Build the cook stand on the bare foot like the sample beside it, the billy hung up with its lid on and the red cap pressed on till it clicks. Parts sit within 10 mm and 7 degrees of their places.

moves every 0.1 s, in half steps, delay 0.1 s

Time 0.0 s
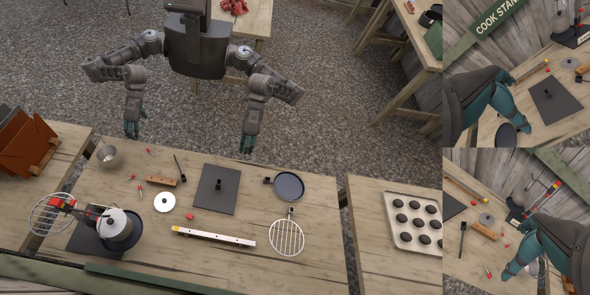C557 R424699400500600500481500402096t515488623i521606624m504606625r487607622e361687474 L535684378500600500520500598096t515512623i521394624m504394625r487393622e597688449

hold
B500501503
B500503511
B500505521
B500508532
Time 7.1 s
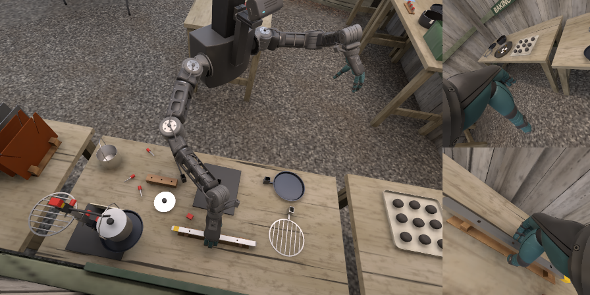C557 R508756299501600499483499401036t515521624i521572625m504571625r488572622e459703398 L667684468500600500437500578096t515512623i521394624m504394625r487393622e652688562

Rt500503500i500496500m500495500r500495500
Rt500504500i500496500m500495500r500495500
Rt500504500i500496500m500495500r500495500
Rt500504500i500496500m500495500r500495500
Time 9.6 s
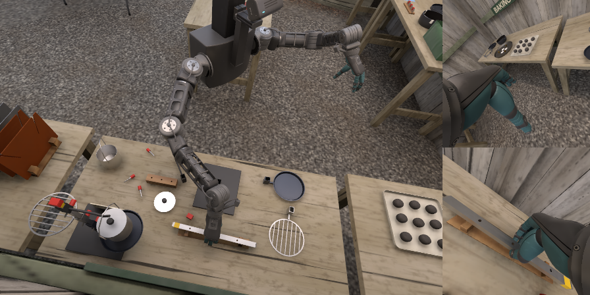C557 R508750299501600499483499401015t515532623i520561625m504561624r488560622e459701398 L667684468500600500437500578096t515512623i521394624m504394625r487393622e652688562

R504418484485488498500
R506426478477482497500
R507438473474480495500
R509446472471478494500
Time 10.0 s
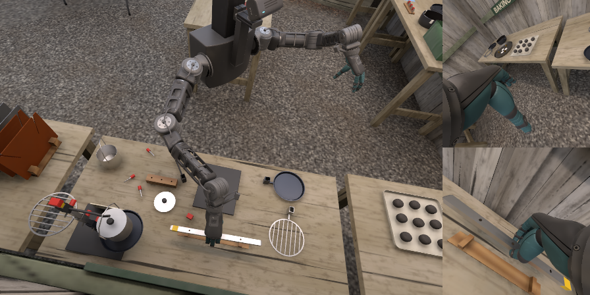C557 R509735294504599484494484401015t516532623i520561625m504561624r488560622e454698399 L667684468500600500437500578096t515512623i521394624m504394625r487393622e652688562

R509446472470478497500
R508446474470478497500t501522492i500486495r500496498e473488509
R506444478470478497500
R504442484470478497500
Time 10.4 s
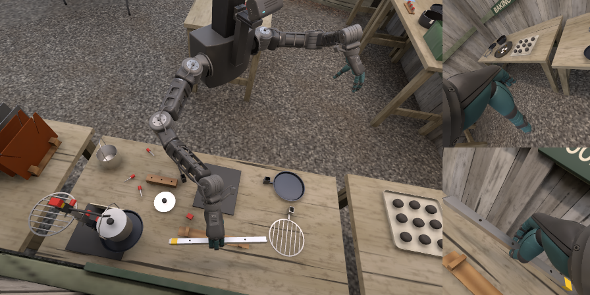C557 R511723288511592463510462408015t516532623i521561625m504561624r488559621e449696400 L667684468500600500437500578096t515512623i521394624m504394625r487393622e652687562

R503440486468478498500
R503438489469478500500
R505438492469478500500
R502436496468480501500
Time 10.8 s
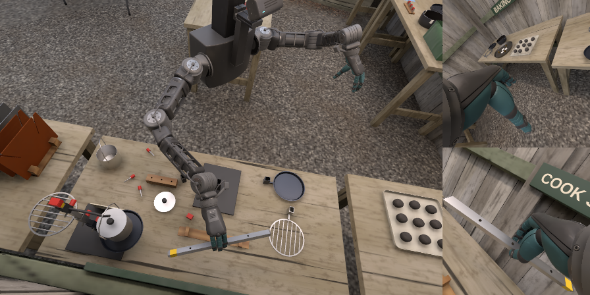C557 R512710285519582445524442422015t516531624i521561625m504561624r488559621e443695402 L667684468500600500437500578096t515512623i521394624m504394625r487393622e652688562

R502438499469480502500
R499438503469480502500
R501440506469480502500t500523492r500498499
R502442511470480504500
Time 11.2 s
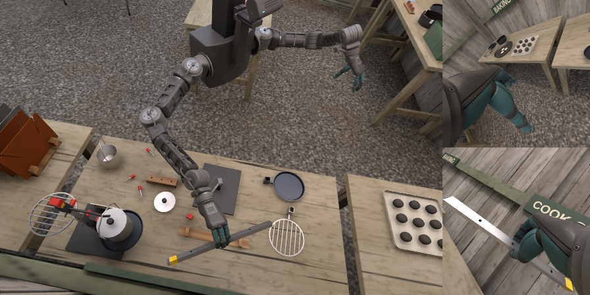C557 R513696285526567431535427442015t516531624i521561625m504561624r488559621e438694404 L667684468500600500437500578096t515512623i521394624m504394625r487393622e652688562

R501446513470480504500
R500448516468480505500
R502452520468478505500
R501454525469480507500
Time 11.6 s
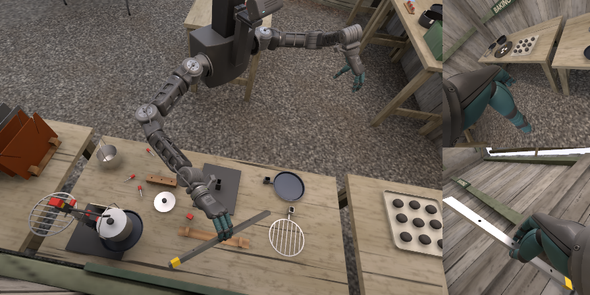C557 R514684288535551422546417467015t515531624i521561625m504561624r487560621e434692406 L667684468500600500437500578096t515512623i521394624m504394625r487393622e652688562

R500456528471480506500
R501462529471480506500
R501462532469480507500
R502470534470480509500
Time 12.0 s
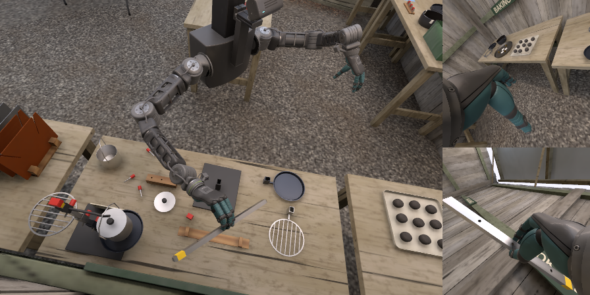C557 R514675295545534418553416494015t515531624i521561625m504561624r487560621e430691408 L667684468500600500437500578096t515512623i521394624m504394625r487393622e652688562

R501472537470480509500
R501478541470480509500t499523491
R500480542470480509500
R501484544470478509500
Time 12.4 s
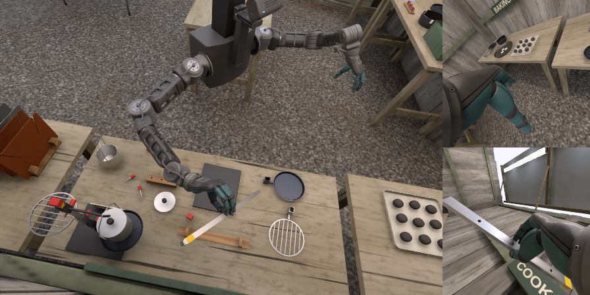C557 R515669304556519419558421521015t515531624i521561625m504561624r487560621e427690411 L667684468500600500437500578096t515512623i521394624m504394625r487393622e652688562

R502488546471478510500
R503494547471478510500
R502498550471478510500
R499500552471478510500
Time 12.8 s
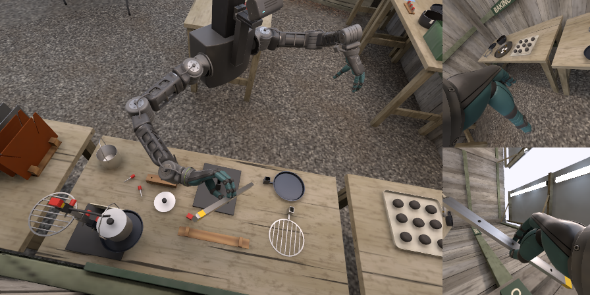C557 R516668315567507426558433547015t515531624i521561625m504561624r487560621e424689413 L667684468500600500437500578096t515512623i521394624m504394625r487393622e652688562

R499504552472478512500
R497508553474478511500
R497512553474478511500
R496516551474476511500
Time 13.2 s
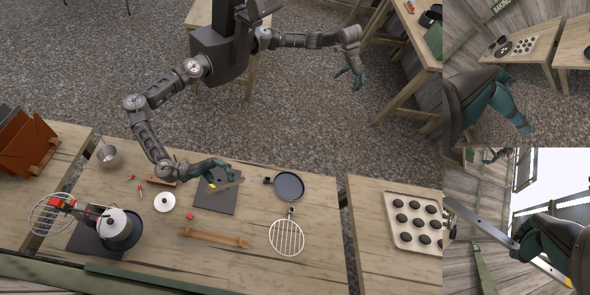C557 R516669327578499438553450568015t515531624i521561625m504561624r487560621e421687415 L667684468500600500437500578096t515512623i521394624m504394625r487393622e652688562

R494520552475476513500
R492524554475476513500
R491526555475476513500
R491530555475474513500
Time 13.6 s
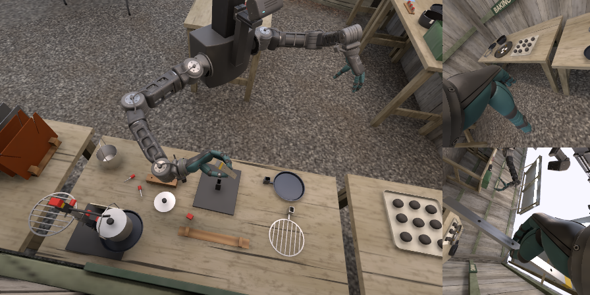C557 R514674340588496453544470585015t515532624i521561625m504561624r487560621e419686417 L667684468500600500437500578096t515512623i521394624m504394625r487393622e652688562

R491532555475474513500
R491532555476476514500
R491534555476476514500
R491540547479478512500
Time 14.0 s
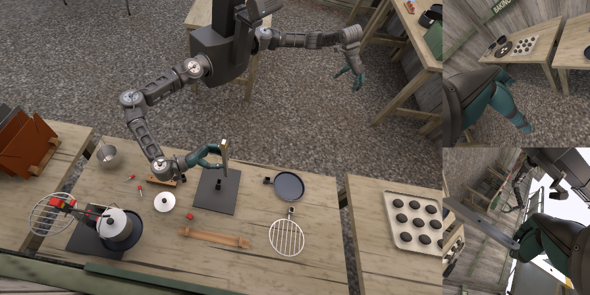C557 R513682353596498471529490595015t515532624i521561625m504561624r487560621e417685419 L667684468500600500437500578096t515512623i521394624m504394625r487393622e652688562

R494546536485482509500
R497544523490490506500t499522492m501494498
R499540510
R499524503
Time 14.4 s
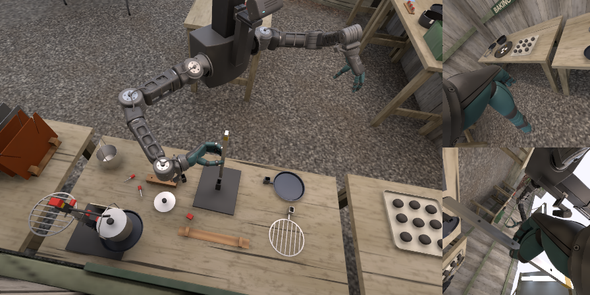C557 R512692359598501479521500598015t515532624i521561625m504561624r487560621e416685420 L667684468500600500437500578096t515512623i521394624m504394625r487393622e652688562

R499506498500498500500
R501498497
R501498497500500500500
hold
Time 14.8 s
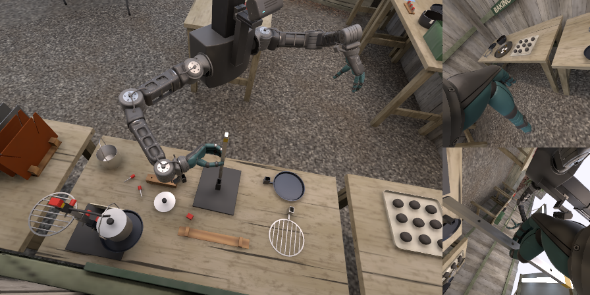C557 R512693358598501480520500598015t515531624i521561625m505561624r487560621e417685419 L667684468500600500437500578096t515512623i521394624m504394625r487393622e652688562

R500504500497500499500
R499508498496500500500
R498510497496500500500
R496510498496502500500
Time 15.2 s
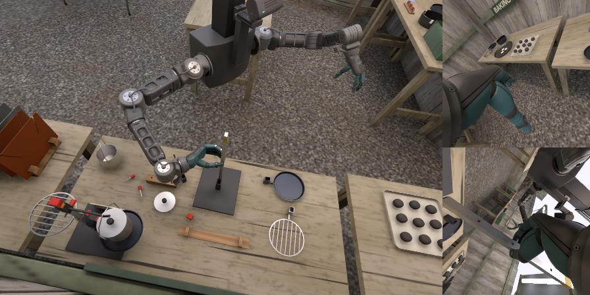C557 R512694358598500479521502598015t515531624i521561625m505561624r487560621e417685419 L667684468500600500437500578096t515512623i521394624m504394625r487393622e652688562

R497510499496502500500
R500510500496500500500
R499510498496500500500
R499508498
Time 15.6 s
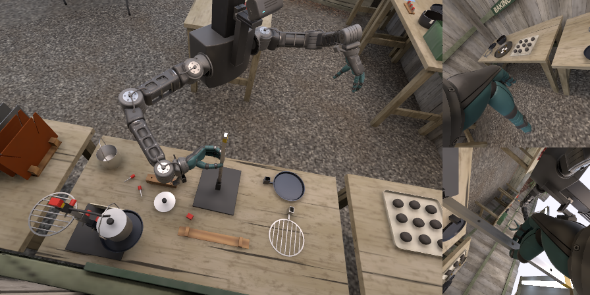C557 R511697358598500479521505598015t515532624i521561625m505561624r487560621e416685420 L667684468500600500437500578096t515512623i521394624m504394625r487393622e652688562

R499508498
R500510500
R500510500
R500510500
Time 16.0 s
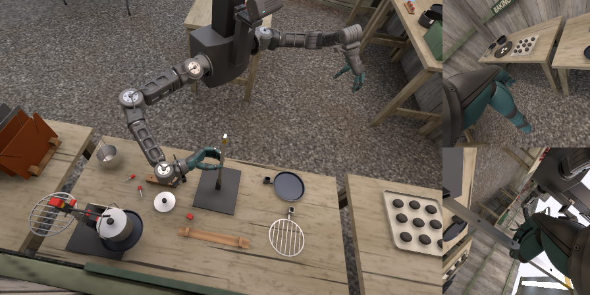C557 R511699358598500479521506598015t515532624i521561625m505561624r487560621e416685420 L667684468500600500437500578096t515512623i521394624m504394625r487393622e652688562

R500510500
R500510500
R502510499
R502508499
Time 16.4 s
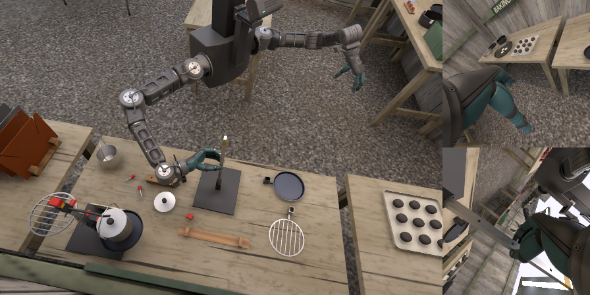C557 R511702358598500479521506598015t515532624i521561625m505561624r487560621e417686419 L667684468500600500437500578096t515512623i521394624m504394625r487393622e652688562

hold
hold
hold
R499510498t503523491m500495498
R497530499
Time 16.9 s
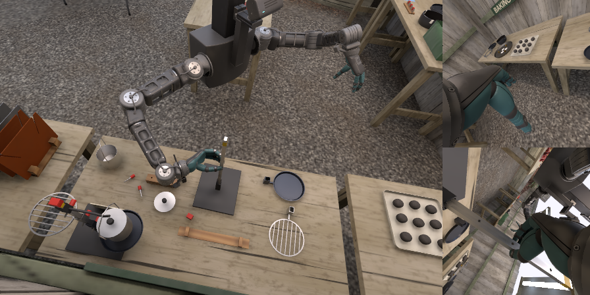C557 R511703358598500479521506598015t515532624i521561625m505561624r487560621e417686419 L667684468500600500437500578096t515512623i521394624m504394625r487393622e652688562

R498544501
R498546501501498502500
R500540500
R500532500
